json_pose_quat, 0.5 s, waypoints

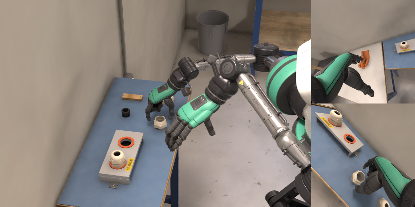R 440 -454 48, 0 1 -100, 98 -22 0, 40, tips 15 9 125, 15 86 126, 6 43 74, -10 40 66, -21 39 59. L 487 0 344, 0 0 -100, -100 0 0, 96, tips 15 12 123, 21 -106 124, 4 -106 125, -13 -107 122, -28 -104 102. Camera 845 956 1243, -21 -76 -61, -96 29 -3
{"right": {"position": [0.440, -0.454, 0.048], "rotation": [0.001, -0.781, -0.625, -0.003], "gripper": 0.040, "thumb": [0.015, 0.009, 0.125], "index": [0.015, 0.086, 0.126], "middle": [0.006, 0.043, 0.074], "ring": [-0.010, 0.040, 0.066], "little": [-0.021, 0.039, 0.059]}, "left": {"position": [0.487, 0.000, 0.344], "rotation": [0.000, 0.707, -0.707, 0.000], "gripper": 0.096, "thumb": [0.015, 0.012, 0.123], "index": [0.021, -0.106, 0.124], "middle": [0.004, -0.106, 0.125], "ring": [-0.013, -0.107, 0.122], "little": [-0.028, -0.104, 0.102]}}

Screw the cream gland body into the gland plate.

{"right": {"position": [0.439, -0.455, 0.028], "rotation": [0.001, -0.777, -0.629, -0.003], "gripper": 0.037, "thumb": [0.015, 0.011, 0.125], "index": [0.015, 0.083, 0.126], "ring": [-0.010, 0.040, 0.067], "little": [-0.021, 0.039, 0.060]}, "left": {"rotation": [0.000, 0.709, -0.705, 0.000]}}
